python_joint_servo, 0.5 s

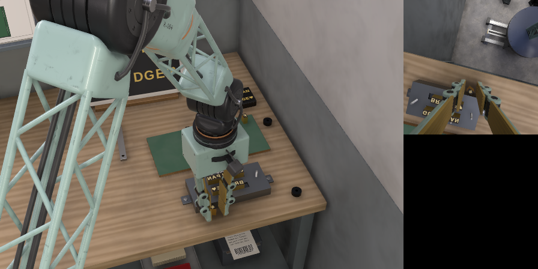R joints -9 33 115 0 32 129, 698 107 36, 0 0 -100, -87 49 0, 30. Torso joints 17. Base. Camera 30 -366 1077, 57 43 -70, 59 -81 -1
arm.servo_j([-0.160, 0.569, 2.011, -0.004, 0.563, 2.249])
arm.gripper.move(0.030)
torso.move(0.017)
base.move(0.000, 0.000, 0.000)

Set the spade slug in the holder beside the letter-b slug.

arm.servo_j([-0.160, 0.569, 2.011, -0.004, 0.564, 2.253])
arm.gripper.move(0.000)
